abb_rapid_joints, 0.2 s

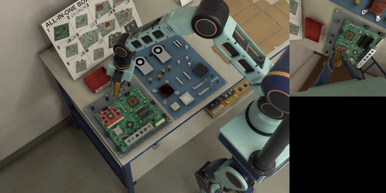R joints -21 44 12 93 1 36 -99, 503 328 135, 3 20 -98, -78 -60 -15, 18. Torso joints 430. Base. Camera -185 678 1521, 38 -27 -88, -61 -80 -2
MoveAbsJ [-21.5,44.0,12.5,93.3,0.8,35.8,-98.8], vmax, fine, tool0;
g_MoveTo 18.2;
Set_torso [430.3];
Set_base [0.0,0.0,0.0];

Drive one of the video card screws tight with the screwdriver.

MoveAbsJ [-22.0,44.2,12.3,93.1,0.6,36.6,-98.3], vmax, fine, tool0;
g_MoveTo 0.0;
Set_base [0.0,0.1,0.0];
